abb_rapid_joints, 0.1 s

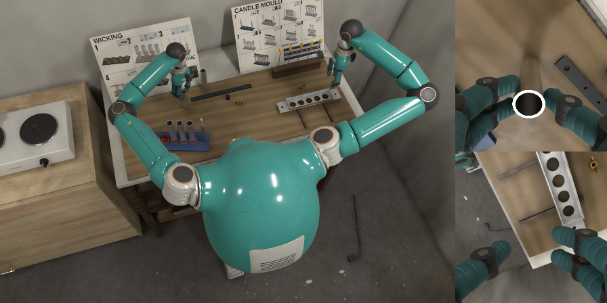R joints 84 111 -49 117 -63 100 -126, 329 -401 1123, 1 1 -100, 94 -34 1, 35, tips 0 -27 146, 12 26 147, -12 25 147. L joints 94 50 -67 85 -89 94 8, 532 143 985, 1 0 -100, 68 -73 1, 20, tips 0 19 146, 12 -17 147, -12 -18 147. Torso joints 468. Base. Camera -417 200 2193, 46 -11 -88, -27 -96 -2
T_ROB_R: MoveAbsJ [83.8,110.7,-49.1,117.2,-63.3,100.2,-126.3], vmax, fine, tool0;
T_ROB_R: g_MoveTo 35.0;
T_ROB_R: Set_thumb [0.0,-26.5,145.5];
T_ROB_R: Set_index [11.5,26.1,147.0];
T_ROB_R: Set_middle [-11.5,25.1,146.8];
T_ROB_L: MoveAbsJ [94.1,49.5,-66.8,84.6,-88.6,94.5,7.9], vmax, fine, tool0;
T_ROB_L: g_MoveTo 19.8;
T_ROB_L: Set_thumb [0.0,18.9,146.0];
T_ROB_L: Set_index [11.5,-17.4,147.1];
T_ROB_L: Set_middle [-11.5,-18.4,146.9];
Set_torso [468.2];
Set_base [0.0,0.0,0.0];

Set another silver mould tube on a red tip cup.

T_ROB_R: g_MoveTo 35.1;
T_ROB_R: Set_thumb [0.0,-26.6,145.5];
T_ROB_R: Set_index [11.5,25.8,147.0];
T_ROB_R: Set_middle [-11.5,24.7,146.1];
T_ROB_L: g_MoveTo 4.8;
T_ROB_L: Set_thumb [0.0,11.1,142.4];
T_ROB_L: Set_index [11.5,-11.9,145.1];
T_ROB_L: Set_middle [-11.5,-13.0,144.9];
Set_base [-0.1,-0.2,0.0];
